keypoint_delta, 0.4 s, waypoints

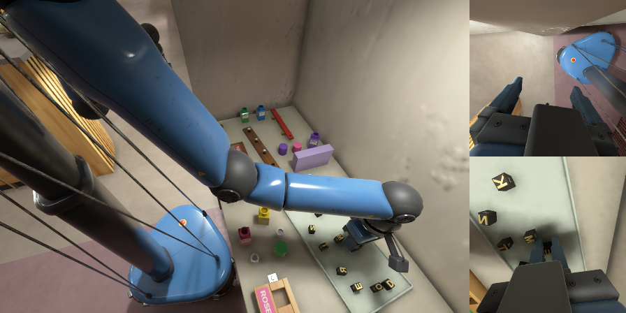R 289 599 200, 0 100 0, 97 0 26, 17. L -324 486 829, 1 100 1, 1 1 -100, 94. Base. Camera 629, -4 75 66, 100 6 0

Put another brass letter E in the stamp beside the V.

R500491500517501505484501496 L500500500 B500500500
